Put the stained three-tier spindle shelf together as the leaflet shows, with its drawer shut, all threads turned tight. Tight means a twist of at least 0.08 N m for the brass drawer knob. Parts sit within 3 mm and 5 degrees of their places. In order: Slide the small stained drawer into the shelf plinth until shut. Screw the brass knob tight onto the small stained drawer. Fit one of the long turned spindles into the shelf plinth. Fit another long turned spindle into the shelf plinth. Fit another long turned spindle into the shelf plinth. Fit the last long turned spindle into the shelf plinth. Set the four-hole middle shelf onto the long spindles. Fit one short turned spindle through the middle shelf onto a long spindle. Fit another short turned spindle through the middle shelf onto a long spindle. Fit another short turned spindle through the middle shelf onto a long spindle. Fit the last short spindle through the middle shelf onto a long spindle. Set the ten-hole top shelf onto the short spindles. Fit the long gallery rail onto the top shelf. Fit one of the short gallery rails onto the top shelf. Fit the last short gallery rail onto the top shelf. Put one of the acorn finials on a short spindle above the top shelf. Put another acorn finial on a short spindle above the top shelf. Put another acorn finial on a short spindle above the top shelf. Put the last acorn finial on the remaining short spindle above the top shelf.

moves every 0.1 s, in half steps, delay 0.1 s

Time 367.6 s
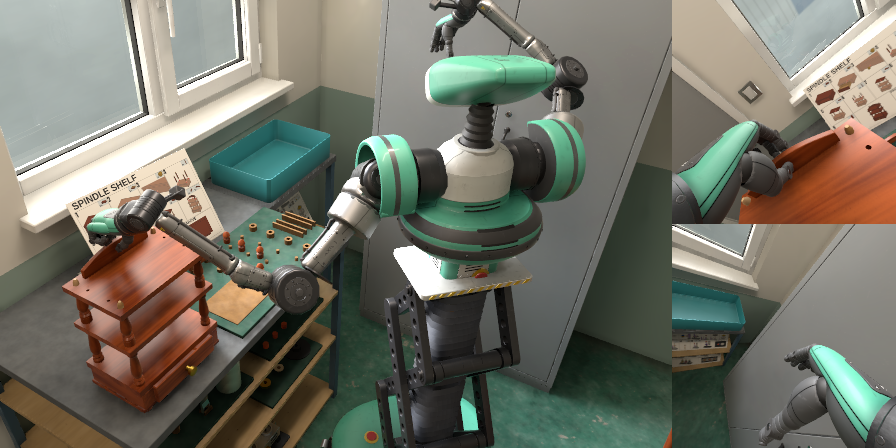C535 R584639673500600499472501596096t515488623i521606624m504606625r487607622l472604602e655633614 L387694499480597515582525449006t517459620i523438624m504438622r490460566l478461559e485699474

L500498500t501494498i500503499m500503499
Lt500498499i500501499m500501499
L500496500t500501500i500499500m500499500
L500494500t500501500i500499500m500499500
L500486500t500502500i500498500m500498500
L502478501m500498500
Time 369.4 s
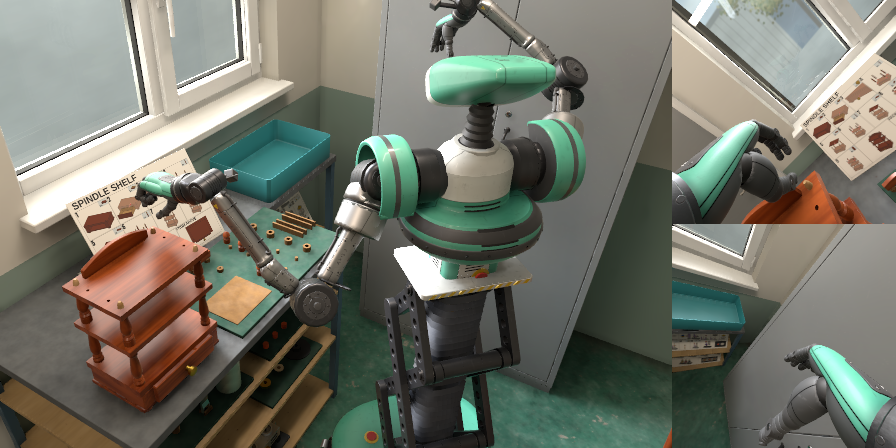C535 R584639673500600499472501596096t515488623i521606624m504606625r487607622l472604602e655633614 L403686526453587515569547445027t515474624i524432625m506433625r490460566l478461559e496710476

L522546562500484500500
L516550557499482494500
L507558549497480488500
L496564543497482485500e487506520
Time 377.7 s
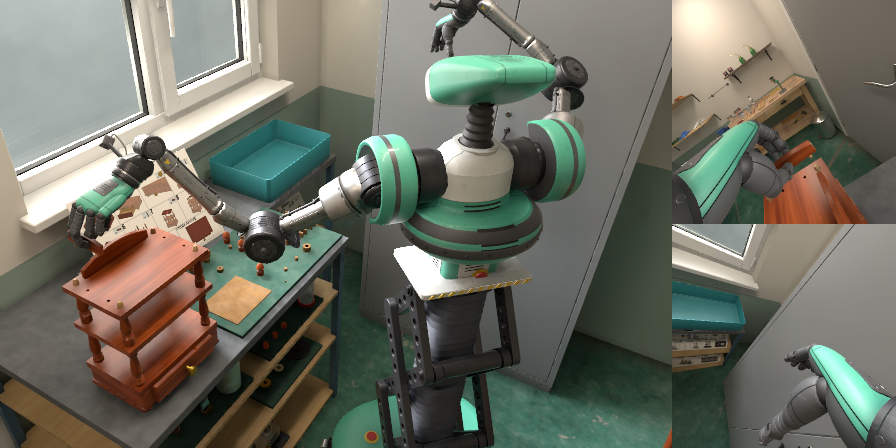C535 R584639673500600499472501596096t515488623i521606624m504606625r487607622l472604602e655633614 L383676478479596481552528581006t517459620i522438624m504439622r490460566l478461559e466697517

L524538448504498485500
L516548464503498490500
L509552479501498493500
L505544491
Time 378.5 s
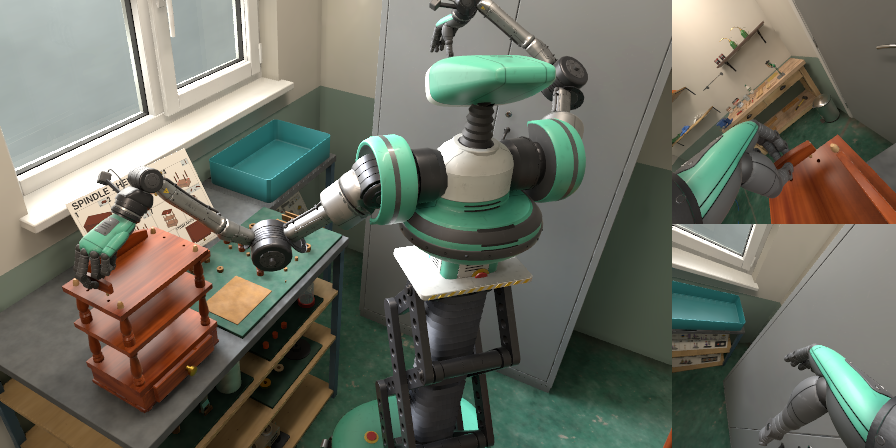C535 R584639673500600499472501596096t515488623i521606624m504606625r487607622l472604602e655633614 L388691467489598483553520583006t517459620i522438624m504439622r490460566l478461559e470702515

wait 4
L502502501
L500504503500502503500
L500508503500504503500
L500510503500504503500
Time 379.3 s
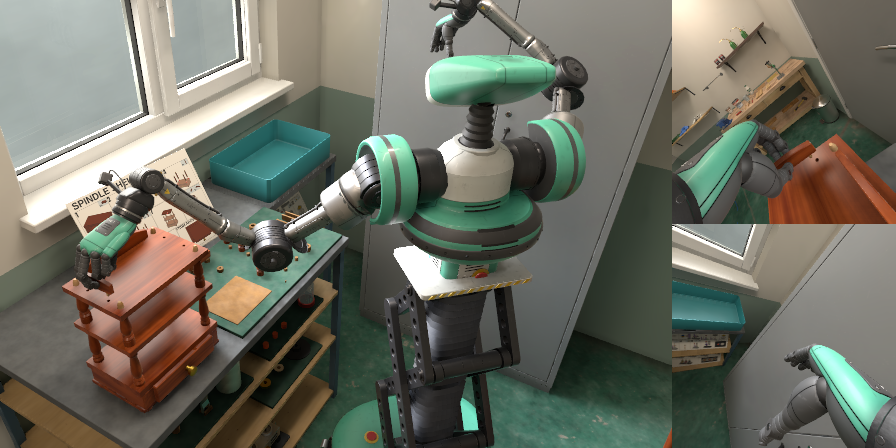C535 R584639673500600499472501596096t515488623i521606624m504606625r487607622l472604602e655633614 L388691467488598483553521582006t517459620i522438624m504439622r490460566l478461559e470703515

L499510504500504503500
L499510504
L499508502502502501500
L498506499502502501500
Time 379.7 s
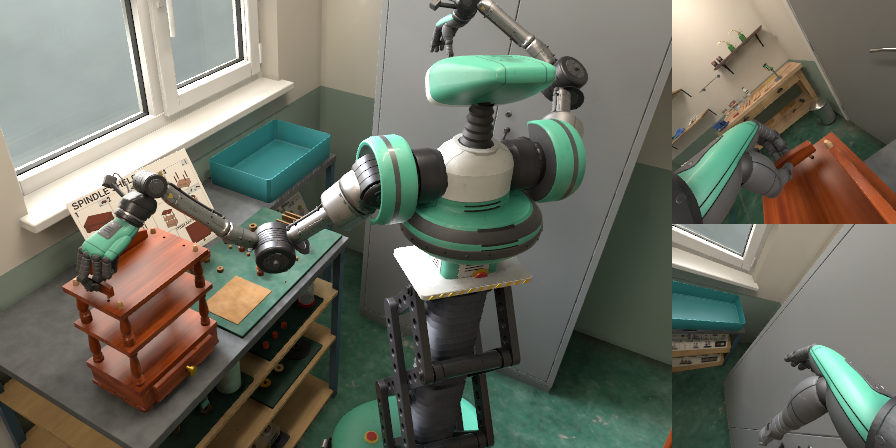C535 R584639674500600499472501596096t515488623i521606624m504606625r487607622l472604602e655633614 L388694468486598484555521581006t517459620i522438624m504439622r490460566l478461559e472705516

L500506497
L500506497
L500504497
L500504497
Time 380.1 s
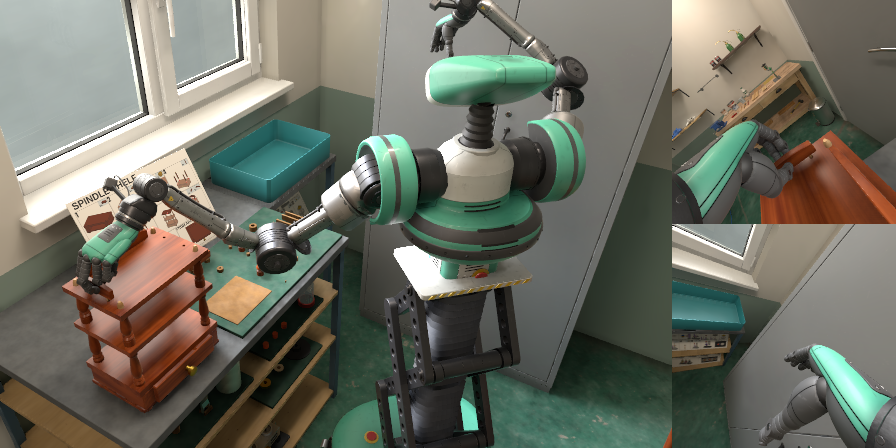C535 R584639673500600499472501596096t515488623i521606624m504606625r487607622l472604602e655633614 L388695468485598485555521581006t517459620i522438624m504439622r490460566l478461559e472705516

L500506500
L502506501
L502506501
L500504500
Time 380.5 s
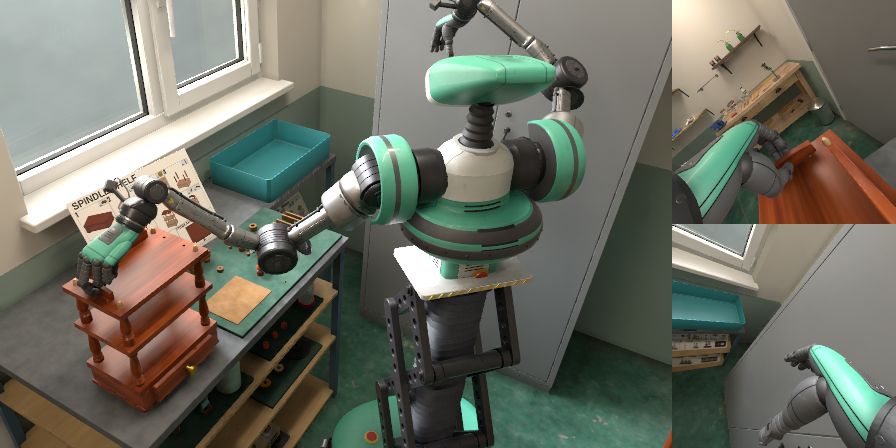C535 R584639674500600499472501596096t515488623i521606624m504606625r487607622l472604602e655633614 L388696468485598485555521581006t517459620i522438624m504439622r490460566l478461559e473706517

L500506500
L500506500
L500506500
L500504500
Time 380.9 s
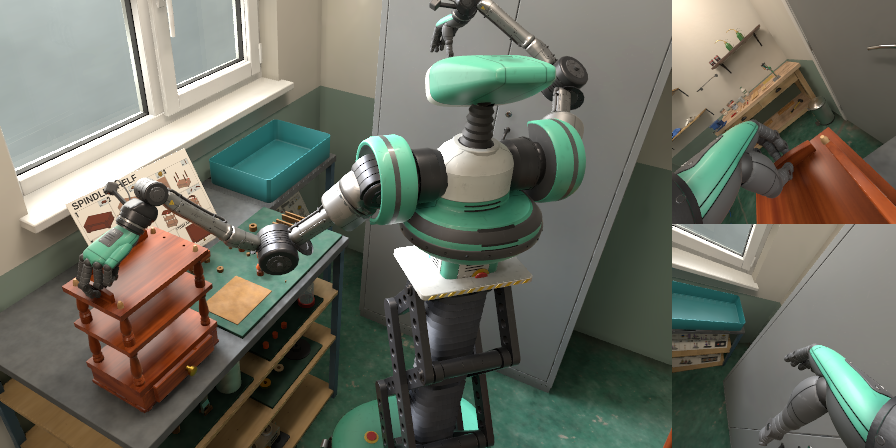C535 R584639673500600499472501596096t515488623i521606624m504606625r487607622l472604602e655633614 L388697468485598485555521581006t517459620i522438624m504439622r490460566l478461559e473706517

L500506500
L500500500
hold
hold
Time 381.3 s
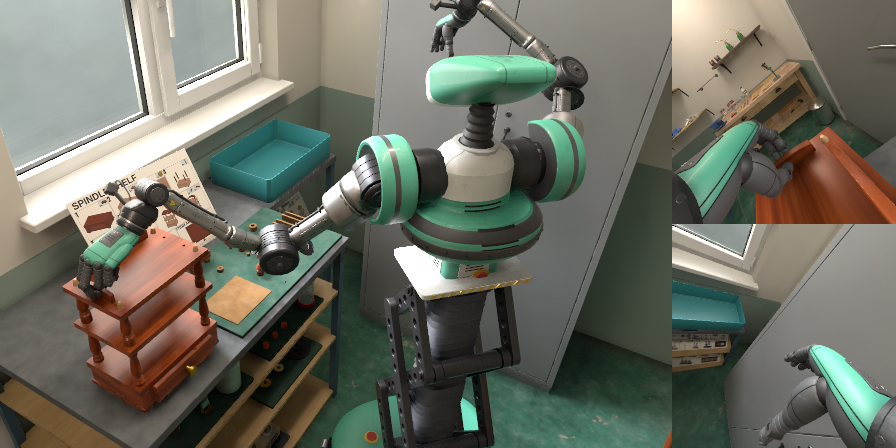C535 R584639674500600499472501596096t515488623i521606624m504606625r487607622l472604602e655633614 L388698468485598485555521581006t517459620i522438624m504439622r490460566l478461559e473707517

hold
hold
hold
L500498500t500494498i500504499m500503499
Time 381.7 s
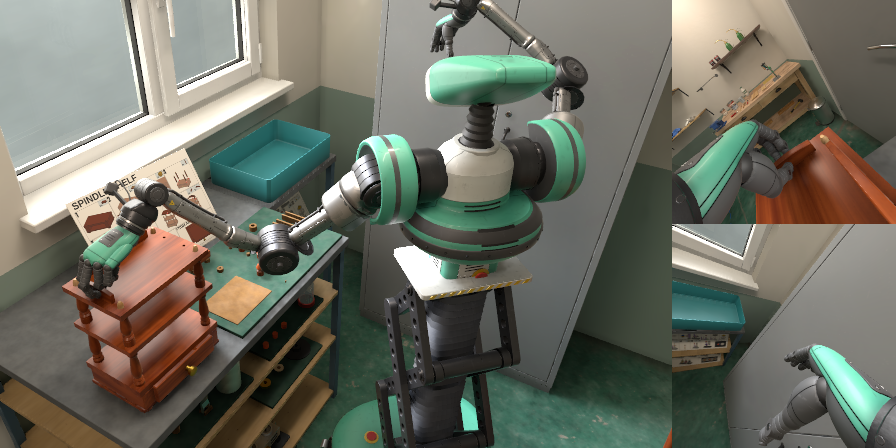C535 R584639674500600499472501596096t515488623i521606624m504606625r487607622l472604602e655633614 L388698468485598485555521581006t517459620i522438624m504439622r490460566l478461559e473707517

Lt500498499i500501499m500501499
L500496500t500501500i500499500m500499500
L500494500t500501500i500499500
L500488500t500501500i500499500m500499500
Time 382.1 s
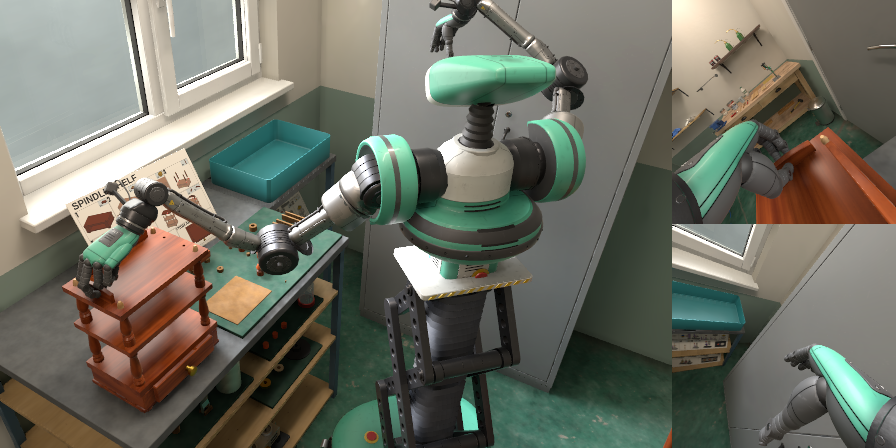C535 R584639673500600499472501596096t515488623i521606624m504606625r487607622l472604602e655633614 L388697468485598485555521581009t517461620i522437624m504438622r490460566l478461559e473706517

L500478500i500499500m500499500
L500456500
L502440501
L502432514502504501500t499506502i500499501m501498502
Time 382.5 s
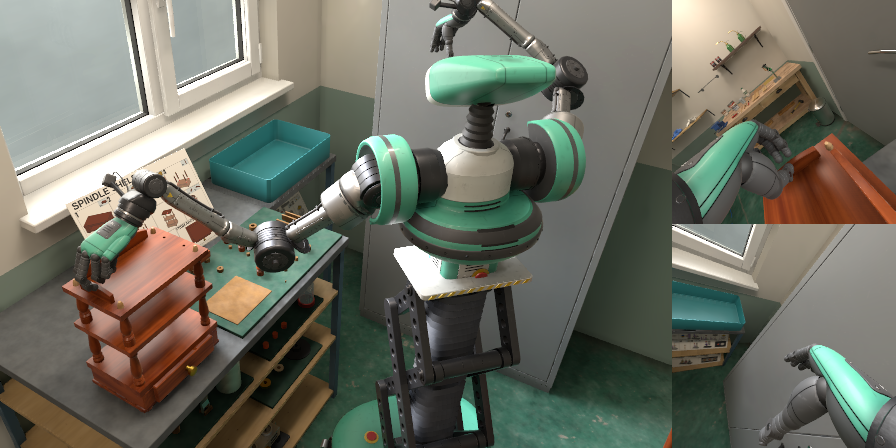C535 R584639673500600499472501596096t515488623i521606624m504606625r487607622l472604602e655633614 L388689468485598484555521581010t517461620i522436624m504437622r490460566l478461559e470702516

L502438530504510501500t499509503i501498501
L500454554507518501500t499510503i501498501m502497502
L498474576510524500500t499507502i501498500m502497501
L499488594513528500500i501498500m501498501e501502521
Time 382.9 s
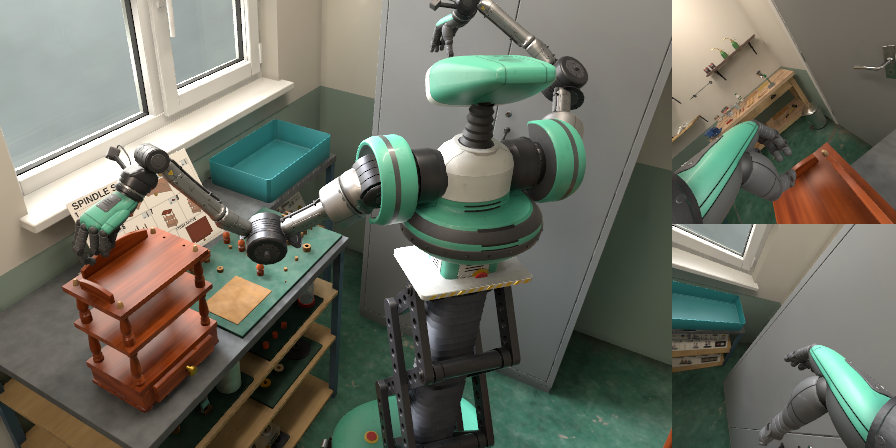C535 R584639673500600499472501596096t515488623i521606624m504606625r487607622l472604602e655633614 L388680476484598489562519576021t516470623i523434625m505434624r490460566l478461559e467698517

L499498604516530500500t500503501m500498501e506506525
L499504607516532500500m500499501
L499508607514534501500
L502514607514534501500
